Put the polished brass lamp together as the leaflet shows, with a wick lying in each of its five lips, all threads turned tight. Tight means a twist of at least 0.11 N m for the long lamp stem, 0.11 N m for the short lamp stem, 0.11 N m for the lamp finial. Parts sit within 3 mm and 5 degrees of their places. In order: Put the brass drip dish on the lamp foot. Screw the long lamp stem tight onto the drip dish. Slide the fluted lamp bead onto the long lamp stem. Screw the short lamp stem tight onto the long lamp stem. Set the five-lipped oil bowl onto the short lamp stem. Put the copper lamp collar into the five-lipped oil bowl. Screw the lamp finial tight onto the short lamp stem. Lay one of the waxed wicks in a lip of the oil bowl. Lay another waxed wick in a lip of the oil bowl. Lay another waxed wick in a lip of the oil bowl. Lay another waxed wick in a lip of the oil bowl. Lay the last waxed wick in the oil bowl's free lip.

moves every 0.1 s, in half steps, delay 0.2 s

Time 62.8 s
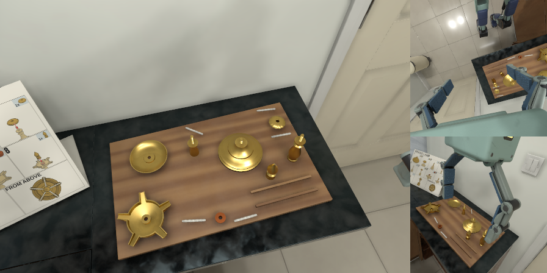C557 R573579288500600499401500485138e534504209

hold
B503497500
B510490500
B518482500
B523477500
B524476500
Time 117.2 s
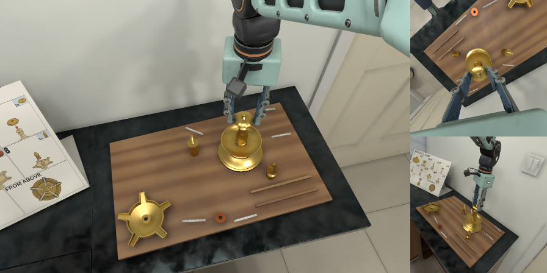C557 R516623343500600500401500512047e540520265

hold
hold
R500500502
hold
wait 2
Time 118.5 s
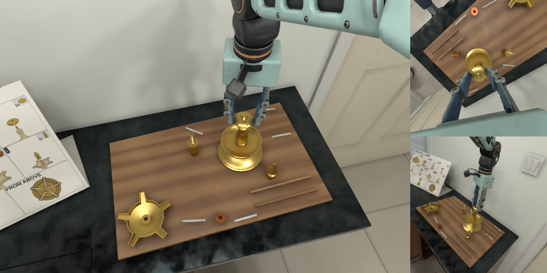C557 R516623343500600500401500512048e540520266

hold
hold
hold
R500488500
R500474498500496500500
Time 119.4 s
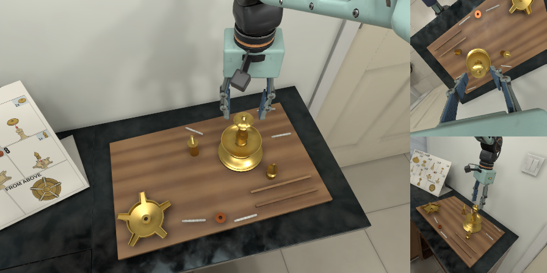C557 R515613343500600500401500490063e541518263

R431526502500408498500
R411548501500408498500
R401562500500406500500
R407566501502408500500
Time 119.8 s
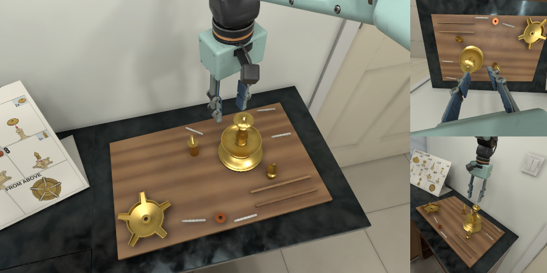C557 R502618344500600500424500435046e539522268

R429564501502414500500e490542545
R448560500500422500500
R474546501500442502500
R490530499502460502500
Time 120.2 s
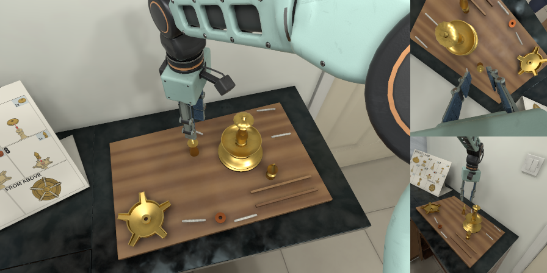C557 R485633344501600499486499401046e536532279

R500514498502480502500
hold
hold
hold
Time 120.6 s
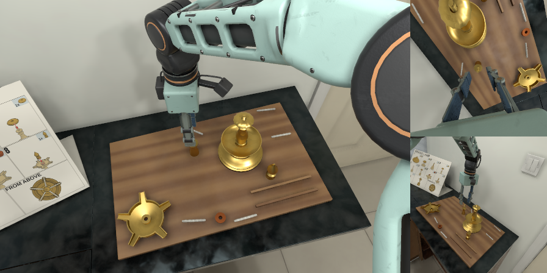C557 R484636344500600500500500400046e537534281

hold
R502514502
R501532504
R500550504
R500558500
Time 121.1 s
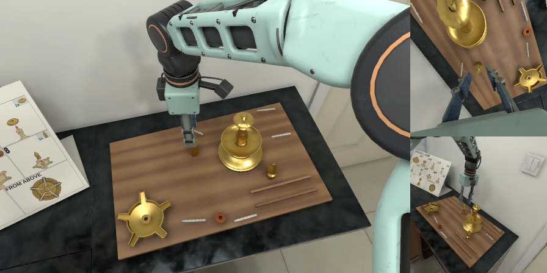C557 R485639344500600500499500400046e536535282

R500546500
R500528500
R500512500
R500504500
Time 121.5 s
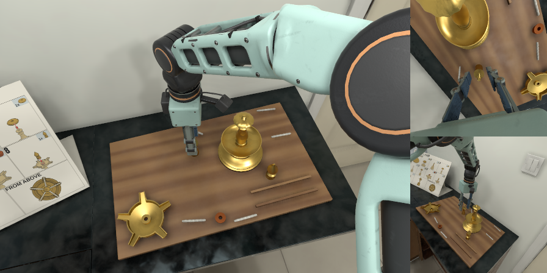C557 R485649344500600500499500400046e536539285

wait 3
R500500498
R500500498500500500467
hold
hold
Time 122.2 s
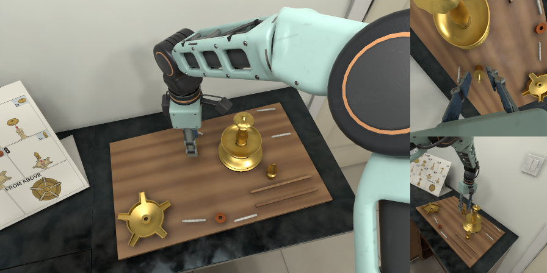C557 R485649344500600500499500400045e536539285

hold
hold
hold
hold
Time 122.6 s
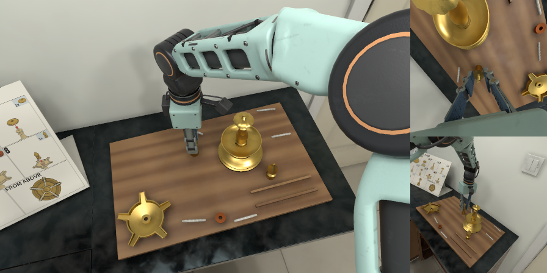C557 R485649344500600500499500400026e536539285

hold
R500484500
R500466500500498500500
R502436500500482500500
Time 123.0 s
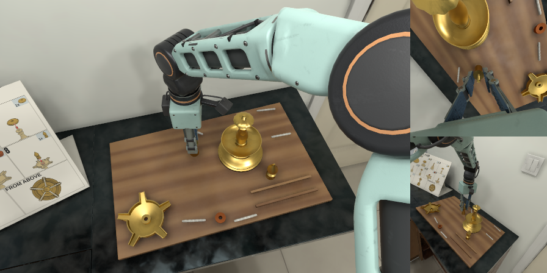C557 R485647344500600500499500400026e536538284

R504408499500460500500
R516392500500438498500
R530388500500422498500e539476475
R550398500500416500500
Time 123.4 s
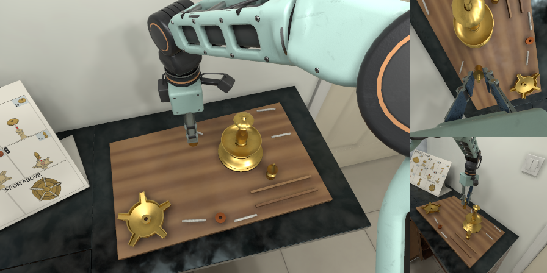C557 R486630344500600500528500404026e539532279

R570406501500412500500
R585430498500412500500
R593448499500414498500
R587466499498418498500
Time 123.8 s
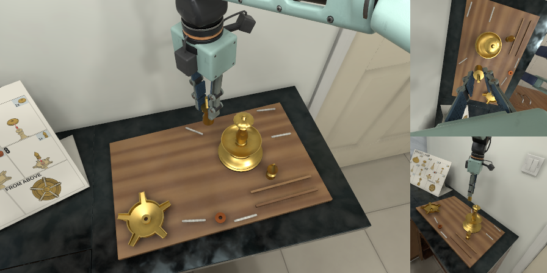C557 R503609344500600501585501448026e551527272

R566480500498426498500
R538498501500444500500
R516510500500462500500e524512503
R506510501500480498500
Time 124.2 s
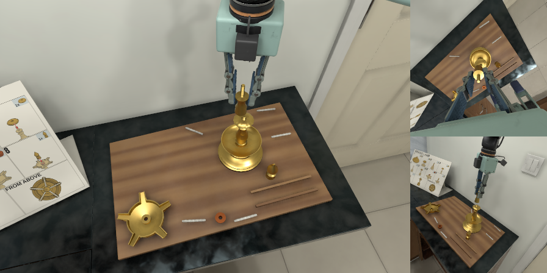C557 R515605343499600500600500491026e561527269

hold
hold
hold
hold
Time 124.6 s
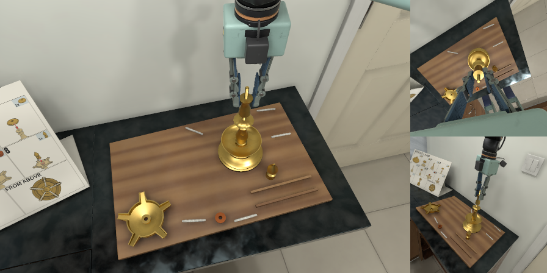C557 R516607344500600500600500500026e563529270

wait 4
R500500498
R500502498
R500506498
R500510498
R500510500
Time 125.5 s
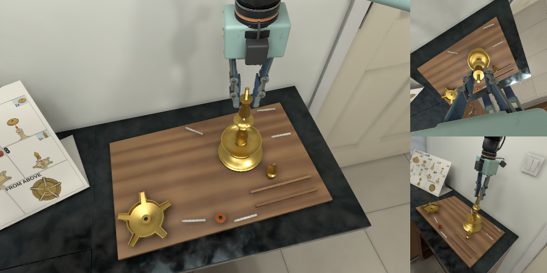C557 R516607343500600500600500500026e563529270

R500508500
R500510500
R500510500
R500506500
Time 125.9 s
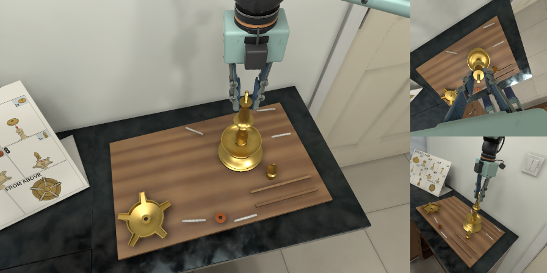C557 R516610343500600500600500500026e563529270

hold
hold
R500504498500548500500
R500504498500596502500
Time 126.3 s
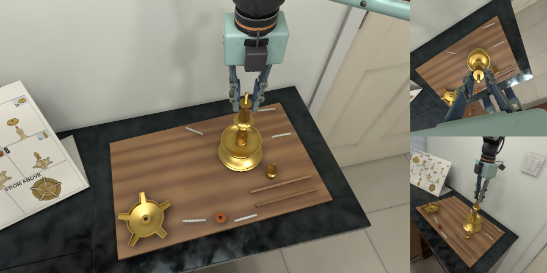C557 R516610343500600500600500495026e563529270

R500504498500610502500
R500504498498610502500
R500504500498614502500e475484491
R500504500500614500500
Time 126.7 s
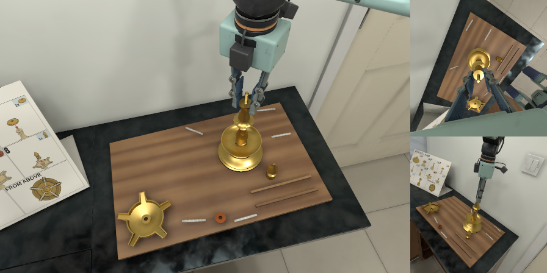C557 R516611343500600500571500430026e557525267

R500504500500612500500
R500504500500612502500
R500504500500612502500e477490491
R500504500498612500500
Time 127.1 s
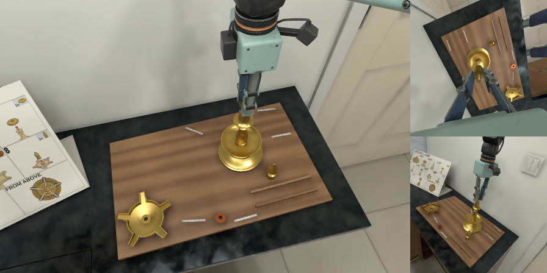C557 R516611343500600500493500400026e551521265

R500504500498612500500
R500504500498614502500
R500504500498614502500
R500504500498614502500
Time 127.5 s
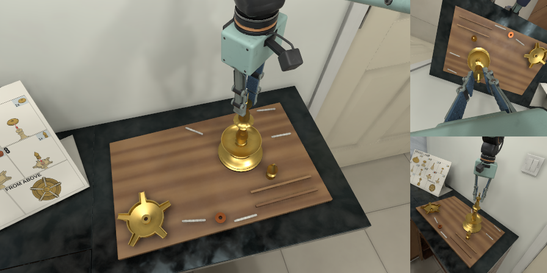C557 R516611343500600500421500439026e545519263

R500504500498612502500e484496496
R500504500500612502500
R500504500500614504500
R500504500500612504500
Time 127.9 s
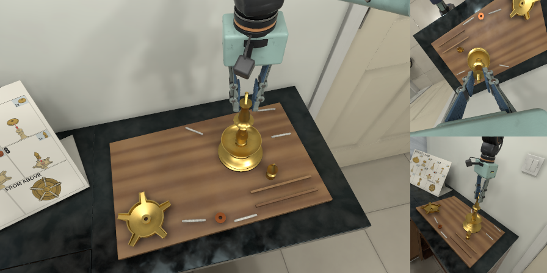C557 R516611343501600500405501531026e540518262

R500504500500614504500
R500504500500612502500
R500504500500612502500
R500504500500614502500e487498494
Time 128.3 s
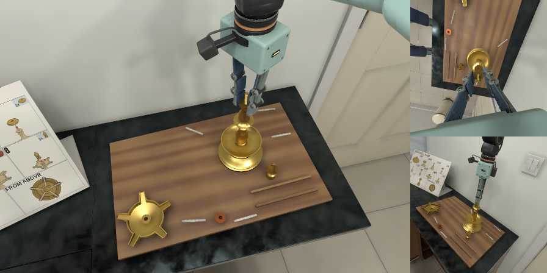C557 R516611343501600500452501587026e535517261

R500504500500614502500
R500504500500612502500
R500504500500614500500
R500504500500612500500
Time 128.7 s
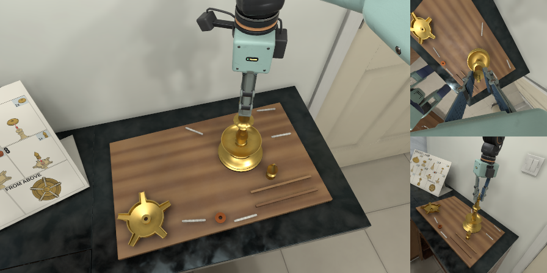C557 R516611343500600500536501593026e531517261

R500504500500612500500
R500504500500606500512
R500504500500566500500
hold
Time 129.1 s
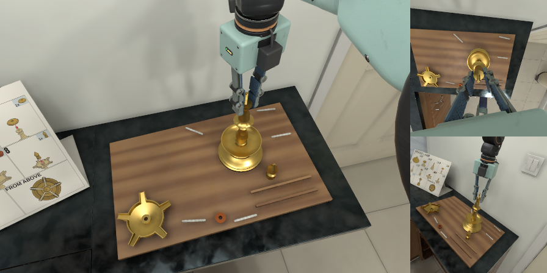C557 R516611343500600500593500537028e527517260

hold
R500500500500500500500
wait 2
R500500500500450500500e516498502
R500500500500400500500
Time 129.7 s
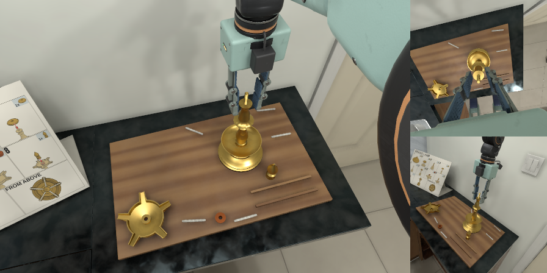C557 R516611343500600500595500532038e526517260

R502500500500386500500
R498500500500384500500
R500500500502384498500
R500500500502384500500
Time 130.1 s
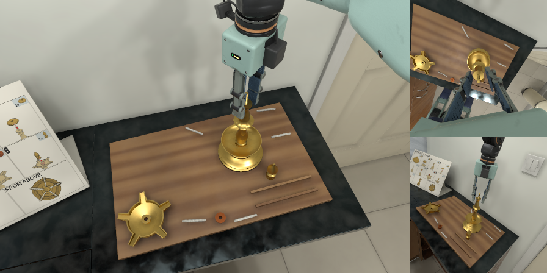C557 R516611343500600500546500589038e531517261

R500500500500384500500
R500500500500384498500e525504507
R500500500500384498500
R502500500500382500500
